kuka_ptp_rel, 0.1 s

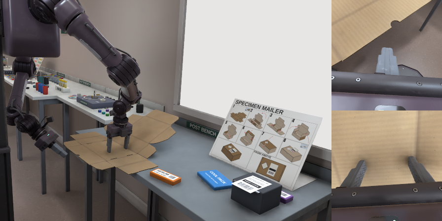R joints 42 26 -83 76 -55 -29 32, 394 -66 16, -1 15 -99, 100 5 0, 80. L joints 10 32 -117 85 57 -17 34, 173 22 -3, 60 -51 -62, -66 -75 -3, 0. Torso joints 930. Base. Camera -266 -1240 505, 61 76 -22, 79 -61 6

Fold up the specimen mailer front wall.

L: PTP_REL {A1 0.11, A2 0.14, A3 0.03, A4 0.18, A5 -0.10, A6 -0.02, A7 0.00}
